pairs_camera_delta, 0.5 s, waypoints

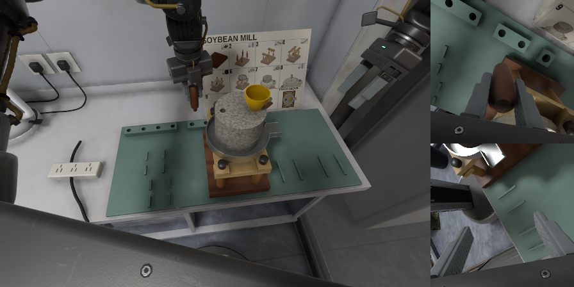R 324 -117 475, -43 67 61, 20 -58 79, 79. L -66 -149 602, 0 57 82, 92 -32 22, 28. Base. Head 12 55. Camera 1383, 0 -57 -82

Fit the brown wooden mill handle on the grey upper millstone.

R: position x=+0 y=+0 z=+0 | L: position x=+74 y=-3 z=-194 rotation rx=-0.3 ry=+0.0 rz=+0.1 grip=-28
